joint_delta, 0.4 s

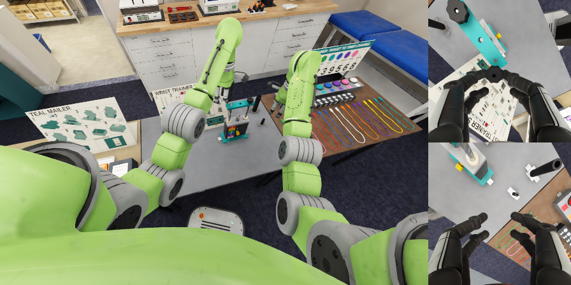R joints 0 28 51 37 126 141 144, 655 -198 264, 12 0 -99, 94 -32 11, 40, tips 19 -28 147, 18 28 147, -18 28 147, -18 -28 146. L joints -14 33 70 11 64 -152 66, 608 66 333, 0 0 -100, -98 20 0, 22, tips 18 9 147, 18 -28 148, -18 -28 147, -18 28 147. Torso joints 732. Base. Camera 101 12 802, 49 10 -87, 19 -98 0

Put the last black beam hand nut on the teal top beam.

R500499501500500501500499t500499499i500500500m500501500r500500500 L487468520524488514501485t500484492i500526492m500500500r500500500 B500500500
